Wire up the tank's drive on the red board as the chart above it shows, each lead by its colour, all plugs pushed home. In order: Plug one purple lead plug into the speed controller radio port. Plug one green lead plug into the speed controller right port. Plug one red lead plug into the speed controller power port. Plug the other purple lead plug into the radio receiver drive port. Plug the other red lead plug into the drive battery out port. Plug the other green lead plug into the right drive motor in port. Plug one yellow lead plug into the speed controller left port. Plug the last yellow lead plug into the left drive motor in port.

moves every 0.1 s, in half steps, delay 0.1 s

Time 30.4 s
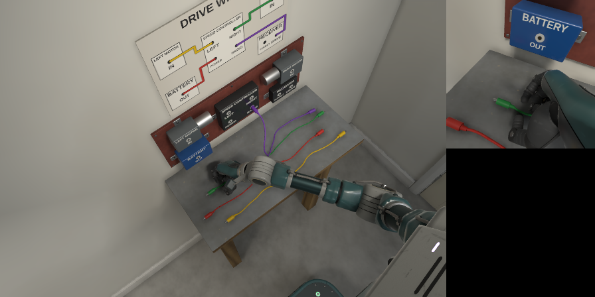C563 R470774351465589471438501579012t517528606i518566607m507543574r490540566l479539559e582730319

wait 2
R499500498
hold
R499502498
hold
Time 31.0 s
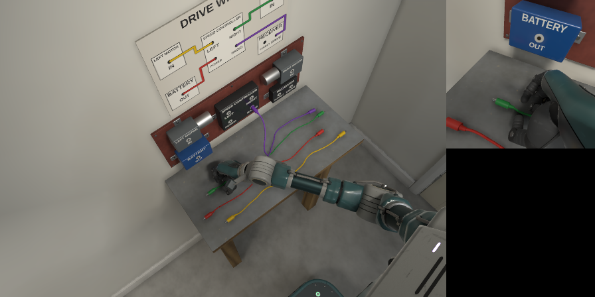C563 R471774351465589472438500579012t517528606i518566607m507543574r490540566l479539559e582730318

hold
R499498498
hold
R490508497
R475524500500504500500
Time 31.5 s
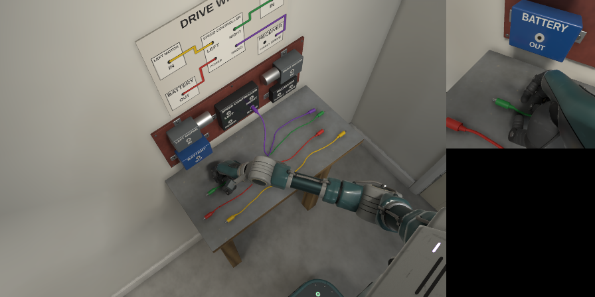C563 R470775351465589472438501579012t517528606i518566607m507543574r490540566l479539559e581730318

R471532500
R484532500
R496524499
hold
